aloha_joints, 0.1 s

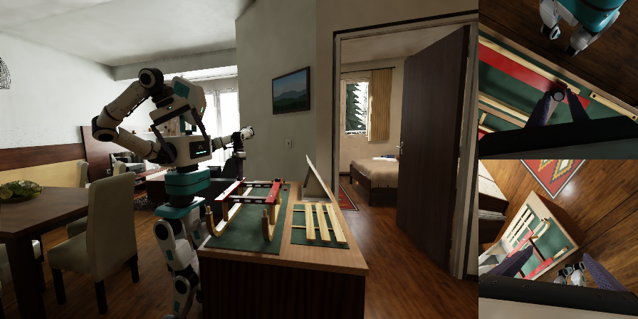R joints -5 115 32 80 -50 100 -129, 408 -435 445, 26 32 -91, -60 -69 -42, 128. L joints 111 46 -98 131 -74 86 130, 316 156 199, -1 0 -100, -72 69 0, 41. Torso joints 390. Base. Camera 900 -1071 504, -42 90 -14, 91 42 -5
[1.929, 0.810, -1.704, 2.292, -1.294, 1.506, 2.265, 0.32, -0.087, 1.999, 0.564, 1.399, -0.864, 1.754, -2.251, 1.00, 0.390, 0.000, 0.000, 0.000]

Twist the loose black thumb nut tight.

[1.962, 0.809, -1.737, 2.292, -1.283, 1.484, 2.573, 0.32, -0.087, 2.000, 0.565, 1.399, -0.863, 1.754, -2.252, 1.00, 0.390, 0.000, 0.000, 0.000]
